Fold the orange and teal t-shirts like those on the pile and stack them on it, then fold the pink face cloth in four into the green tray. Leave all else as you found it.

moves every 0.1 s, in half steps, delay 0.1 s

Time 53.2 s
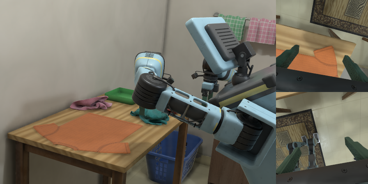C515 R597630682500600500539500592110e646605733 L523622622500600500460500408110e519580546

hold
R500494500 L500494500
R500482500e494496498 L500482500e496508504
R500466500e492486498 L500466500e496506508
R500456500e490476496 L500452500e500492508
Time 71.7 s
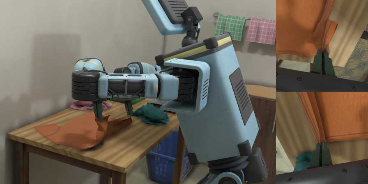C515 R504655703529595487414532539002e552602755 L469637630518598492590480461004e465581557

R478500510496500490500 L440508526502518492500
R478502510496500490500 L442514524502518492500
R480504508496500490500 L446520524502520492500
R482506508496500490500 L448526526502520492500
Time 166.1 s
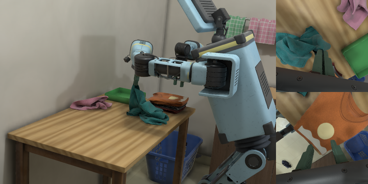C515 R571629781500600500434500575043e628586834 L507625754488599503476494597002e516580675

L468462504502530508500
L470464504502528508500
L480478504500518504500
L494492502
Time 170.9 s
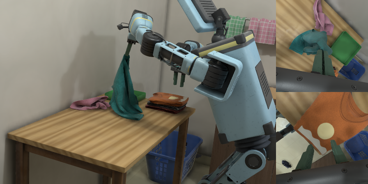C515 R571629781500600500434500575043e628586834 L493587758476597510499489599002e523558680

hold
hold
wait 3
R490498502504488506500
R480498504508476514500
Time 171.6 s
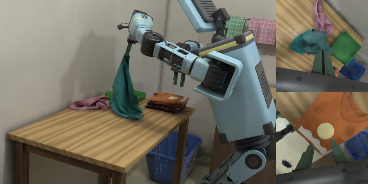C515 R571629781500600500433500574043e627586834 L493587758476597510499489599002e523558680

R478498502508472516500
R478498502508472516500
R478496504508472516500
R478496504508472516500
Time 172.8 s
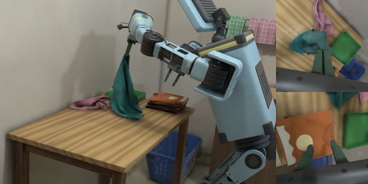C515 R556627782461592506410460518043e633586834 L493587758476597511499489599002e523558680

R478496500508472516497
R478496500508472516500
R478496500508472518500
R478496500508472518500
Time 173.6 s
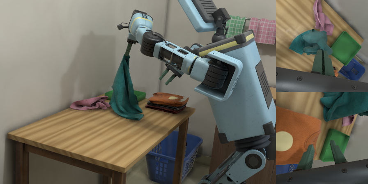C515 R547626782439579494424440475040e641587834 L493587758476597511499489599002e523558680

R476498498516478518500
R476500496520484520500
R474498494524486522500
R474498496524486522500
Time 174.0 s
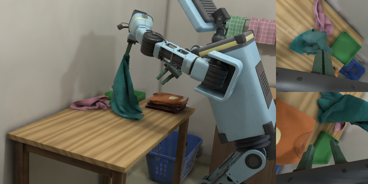C515 R542626781430571493438434456040e640589834 L493587758476597510499489599002e523558680

R476500496524486520500
R476500496524486520500
R474498494524486520500
R474498496524486522500
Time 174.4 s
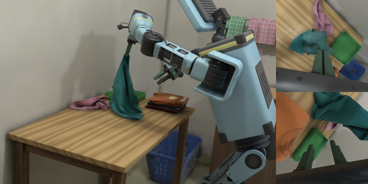C515 R536625780420560497454436439040e638593834 L493587758476597510499489599002e523558680

R476498496524486522500
R476500494524486520500
R476500494524486520500e488510498
R476498494524486520497
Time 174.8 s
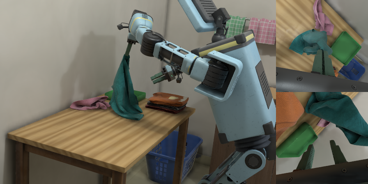C515 R530625779412547498471442424040e636596833 L493587758476597510499489599002e523558680

R476496494524486522500
R476498494524486522500
R476500494524486520500
R476498494524486520500
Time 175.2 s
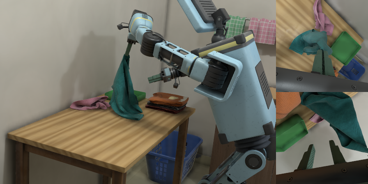C515 R525625778406533495489454412037e634599832 L493587758476597511499489599002e523558680

R476498492524486522500
R478500492524486522500
R478500492524486520500
R478498492524486520500
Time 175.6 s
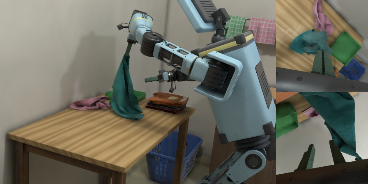C515 R520624776402518490504471405037e633603831 L493587758476597510499489599002e523558680

R478498492524486520500
R478500492524486520500
R478500492524486520500
R480500492522486520500
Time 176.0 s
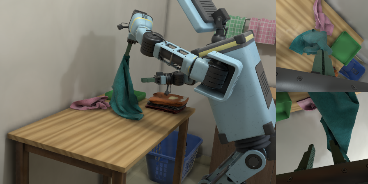C515 R515624774402506482518490402037e631608829 L493587758476597510499489599002e523558680

R488500496514492512500
hold
hold
R500500500500500500500
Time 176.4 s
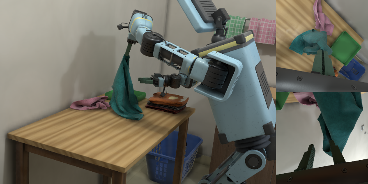C515 R513624774403500477523500403037e630610828 L493587758476597510499489599002e523558680

R498500498500500500497
R482502494500502500500
R466502488500506500497
R456502486500506500500
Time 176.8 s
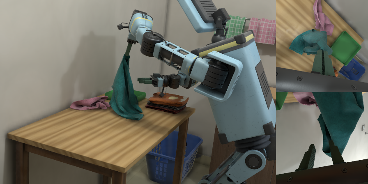C515 R509624772402500479521500402031e626611827 L493587758476597510499489599002e523558680

R456502486500506500500
R458502486500508500500
R460500488
R466500490500504500500
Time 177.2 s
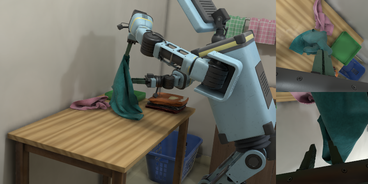C515 R500624769401500483517500401031e616614824 L493587758476597510499489599002e523558680

R472500494500502500497
R476502496e478496492
R476500496
R476500498
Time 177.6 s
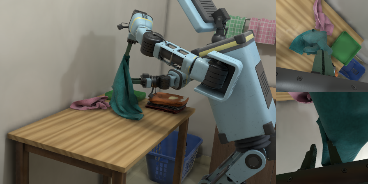C515 R494624768401500484516500401028e611614822 L493587758476597511499489599002e523558680

R476502498
R476500496
R476500496
R476500496
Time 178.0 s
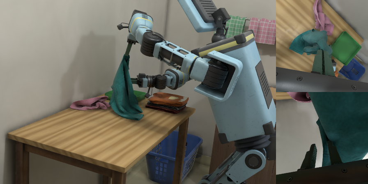C515 R488624767401500484516500401028e607614820 L493587758476597510499489599002e523558680

R478500498
R486500498
hold
hold
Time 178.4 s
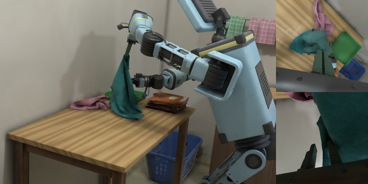C515 R485624767401500484516500401028e604614818 L493587758476597510499489599002e523558680

hold
hold
hold
hold
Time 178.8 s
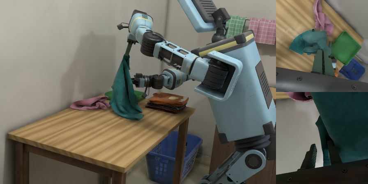C515 R485624767401500484516500401028e604614818 L493587758476597510499489599002e523558680

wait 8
R498500498500500500496
R498500498500500500490
R498500496
R498500496500500500495
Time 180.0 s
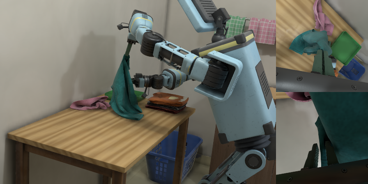C515 R485624766401500484516500401018e604614818 L493587758476597510499489599002e523558680

hold
R498500498500500500494
R498500496500500500494
R498500496500500500504
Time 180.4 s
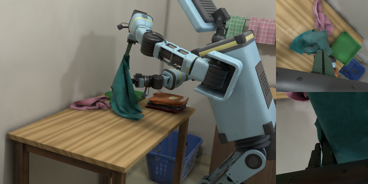C515 R485624766401500484516500401004e603615818 L493587758476597510499489599002e523558680

hold
hold
R500500500500500500495
hold
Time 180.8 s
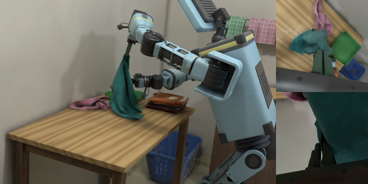C515 R484624765401500484516500401006e603615817 L493587758476597510499489599002e523558680

hold
hold
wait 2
L506516498498504498500
L512534496496510496500
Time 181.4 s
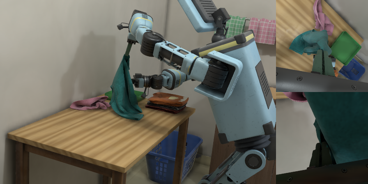C515 R484624765401500484516500401002e603615817 L493587758476597510499489599002e522559680

L514542494494512494500
L514538492494510494510
L510522494496506496509
hold
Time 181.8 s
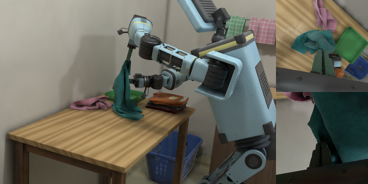C515 R484625765401500484516500401002e603615817 L496595756481598508506493600012e520563678

L502500500
L502500500500500500511
hold
L500500498
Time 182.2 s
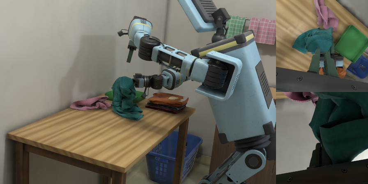C515 R484624765401500484516500401002e603615817 L497596756481598508507493600022e520563678

hold
L500500498500500500512
hold
L500502494500502500500
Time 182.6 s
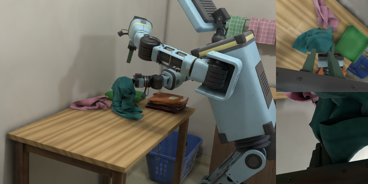C515 R484624765401500484516500401002e603615817 L497596756481598508507493600034e520563678

L494506474498510498500
L484510452496518498500
L480514440496522498500
L482516438496524496500
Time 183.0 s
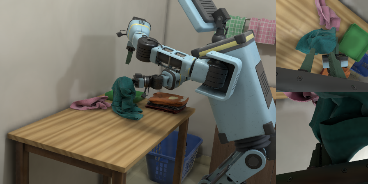C515 R484625765401500484516500401002e603615817 L495597749482598508516495599034e515565669

L484514440494522496500
L482514442494522498500
L482514442494522498500
L482514444494522498500
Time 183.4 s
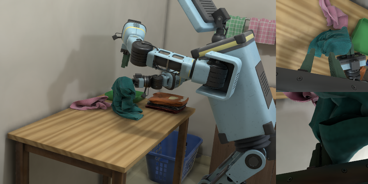C515 R484624765401500484516500401002e603615817 L491600736486599507532498595034e510568657

L490508464496514498500e492498468
hold
hold
hold
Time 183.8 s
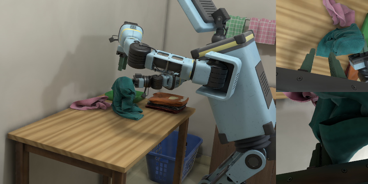C515 R484624765401500484516500401002e603615817 L489602729487599506540500592034e509568653

hold
R500500500
hold
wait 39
L500506500
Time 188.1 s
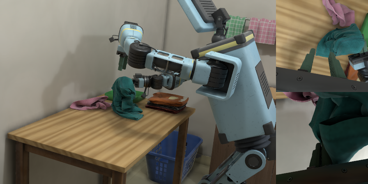C515 R484624765401500484516500401002e603615818 L489602730487599506540500592034e509568653

L498532500498508498500
L494560500496516494500
L492572500496518494500
L494574500496518494500
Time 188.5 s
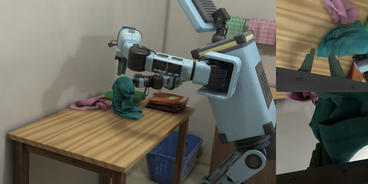C515 R484625765401500484516500401002e603615818 L488612730491599504548501588034e508574653

L496574498496518494500
L496574500496518494500
L496572500496518494500
L496574500496518494500
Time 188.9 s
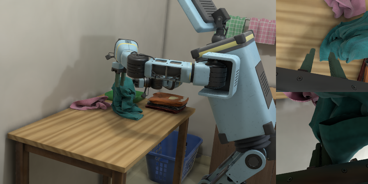C515 R484624765401500484516500401002e603615818 L487628730496600502560501580034e508582654

L494574500496518494500
L494570500498518494500
L498558502498514496500
L500544506500508500500
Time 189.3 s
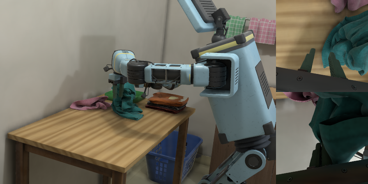C515 R484624765401500484516500401002e603615818 L486643730500600500569500572034e509589656

L502538510500506500500
L500538510500506500500
L500538510500506500500
L500536508500506500500
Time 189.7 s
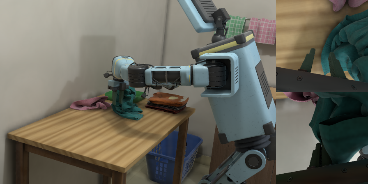C515 R484624765401500484516500401002e603615818 L486652732500600500573500569034e511593658

L500522504
hold
hold
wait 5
L502512508500506500496
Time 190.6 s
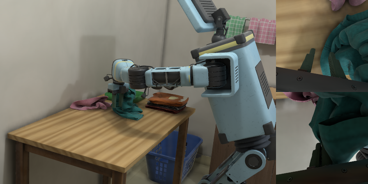C515 R484624765401500484516500401002e603615818 L486654732500600500574500567034e511594659

L502524514500514500492
L502530518500518500500
L500528516500516500500
L502516510
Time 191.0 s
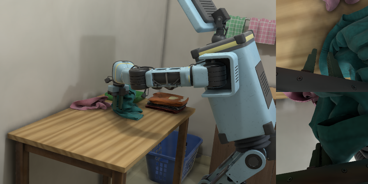C515 R484625765401500484516500401002e603615818 L487659735500600500580500560026e513597663

hold
L500500500
hold
hold
L502510500
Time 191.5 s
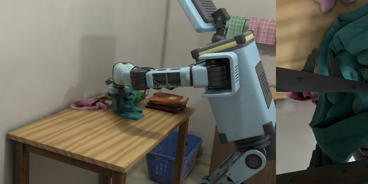C515 R484624765401500484516500401002e603615818 L487661736500600500581500558026e513597664

L504520502
L506528504
L504528504
L504518502
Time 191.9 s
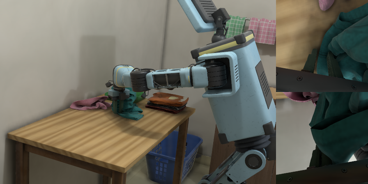C515 R484624765401500484516500401002e603615818 L488666737500600500581500558026e514600665

L502508500
hold
hold
L502508500500500500495
L504508500500500500490
